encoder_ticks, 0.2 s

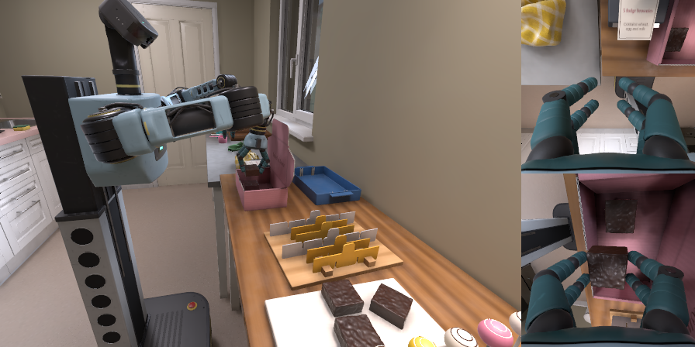R joints 102 3 -100 79 112 -86 73, 419 62 118, -16 0 -99, 99 0 -16, 52, tips 19 -35 131, 19 33 131, -19 33 131, -19 -34 131. L joints 112 81 -90 126 -74 105 -42, 357 305 201, 0 0 -100, 0 -100 0, 28, tips 19 22 131, 19 -22 131, -19 -22 131, -19 22 131. Torso joints 663. Base. Camera 263 -785 420, 21 91 -35, 98 -22 1
3207,2082,915,2943,3322,1065,2880,52,19,-35,131,19,33,131,-19,33,131,-19,-34,131,3320,2966,1019,3487,1202,3239,1568,28,19,22,131,19,-22,131,-19,-22,131,-19,22,131,663,0,0,2048

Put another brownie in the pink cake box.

3180,2075,898,2921,3302,1083,2863,37,19,-33,130,19,30,130,-19,30,130,-19,-30,130,3319,2965,1019,3486,1201,3238,1568,28,19,22,131,19,-22,131,-19,-22,131,-19,22,131,663,0,0,2048
